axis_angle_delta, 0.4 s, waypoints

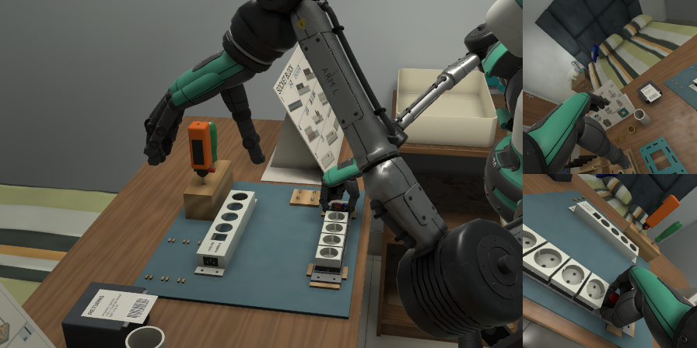R 388 -288 44, 0 0 -100, 100 0 0, 14, tips 15 27 124, 15 66 125, 6 45 63, -10 43 56, -22 42 51. L 497 299 462, 0 -1 -100, -100 0 0, 96, tips 15 12 123, 21 -106 124, 4 -106 125, -13 -107 122, -28 -104 102. Base. Camera 286 948 775, 20 -87 -45, -98 -20 -3

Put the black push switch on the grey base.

right position: 0.0 0.0 0.0; rotation: -0.56 -0.83 -0.04 0.5; gripper: 1.9; thumb: 0.0 -0.4 0.0; index: 0.0 0.4 0.0; middle: 0.0 0.0 0.0; ring: 0.0 0.0 0.0; little: 0.1 -0.1 0.1
left position: 0.0 0.0 0.0; rotation: 0.73 0.67 0.11 0.4
base: 0.0 0.0 0.0
